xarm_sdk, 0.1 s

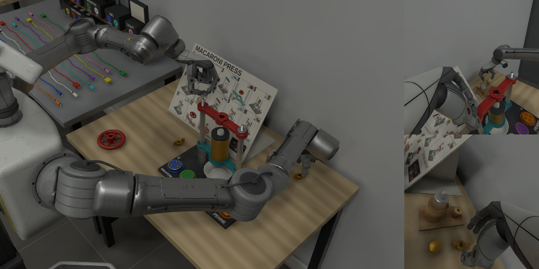R 818 -361 816, 0 0 -100, 75 66 0, 48, tips 13 18 134, 26 83 136, 7 83 135, -11 43 71. L 602 -86 1086, -15 -35 -92, -92 40 0, 7, tips 17 -36 122, 18 -69 124, 7 -48 68, -11 -47 60. Base. Camera -135 -847 1869, 52 53 -67, 73 -68 2
right.set_servo_cartesian([817.8, -361.1, 816.1, 180.0, -0.1, 131.1])
right.set_gripper_position(397)
right.move_thumb(13.3, 18.2, 134.0)
right.move_index(25.6, 82.8, 135.5)
right.move_middle(6.7, 82.9, 135.3)
right.move_ring(-10.6, 43.4, 71.4)
left.set_servo_cartesian([602.1, -85.6, 1085.5, -179.8, -22.5, -113.5])
left.set_gripper_position(56)
left.move_thumb(17.2, -35.6, 122.2)
left.move_index(18.2, -69.0, 123.8)
left.move_middle(6.7, -48.3, 67.8)
left.move_ring(-11.1, -46.6, 60.0)
base.move(0.0, 0.0, 0.0)

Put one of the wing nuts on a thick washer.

right.set_servo_cartesian([818.2, -360.2, 816.6, 180.0, 0.0, 131.1])
right.set_gripper_position(395)
right.move_thumb(13.2, 18.8, 134.0)
right.move_index(25.6, 82.7, 135.5)
right.move_middle(6.7, 82.9, 135.4)
right.move_ring(-10.6, 43.5, 71.4)
left.set_servo_cartesian([602.4, -85.0, 1079.0, -179.6, -22.8, -113.5])
left.set_gripper_position(0)
left.move_thumb(18.2, -42.6, 120.3)
left.move_index(19.2, -61.5, 120.8)
left.move_middle(6.7, -48.1, 68.0)
left.move_ring(-11.1, -46.4, 60.3)
base.move(0.1, 0.0, 0.0)
